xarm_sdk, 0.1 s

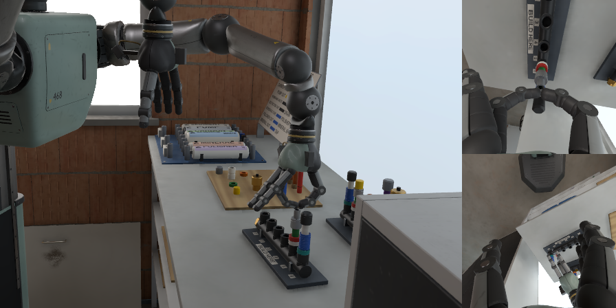R 361 -67 360, 0 0 -100, 0 100 0, 126, tips 0 -75 145, 23 74 147, 0 74 147, -23 74 147. L 650 31 152, 2 -15 -99, 88 48 -5, 0, tips 0 12 129, 23 -98 133, 0 -5 131, -23 -102 130. Base. Camera 711 -1074 573, -18 95 -27, 98 20 4
right.set_servo_cartesian([361.2, -67.1, 360.4, -179.9, -0.1, 180.0])
right.set_gripper_position(850)
right.move_thumb(0.0, -75.3, 145.1)
right.move_index(23.0, 73.6, 146.7)
right.move_middle(0.0, 73.6, 146.7)
right.move_ring(-23.0, 73.6, 146.7)
left.set_servo_cartesian([650.4, 31.0, 151.7, -177.0, 8.1, 119.0])
left.set_gripper_position(0)
left.move_thumb(0.0, 11.8, 129.0)
left.move_index(23.0, -98.1, 133.1)
left.move_middle(0.0, -4.6, 130.6)
left.move_ring(-23.0, -102.0, 129.8)
base.move(0.0, 0.0, 0.0)

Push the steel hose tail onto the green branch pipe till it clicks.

right.set_servo_cartesian([361.1, -67.1, 360.4, -179.9, -0.1, 180.0])
left.set_servo_cartesian([650.0, 30.8, 149.3, -177.0, 8.1, 119.0])
left.move_thumb(0.0, 7.3, 129.0)
left.move_index(23.0, -102.2, 128.6)
left.move_middle(0.0, -4.5, 130.5)
left.move_ring(-23.0, -101.7, 130.3)
base.move(-0.1, 0.0, 0.0)
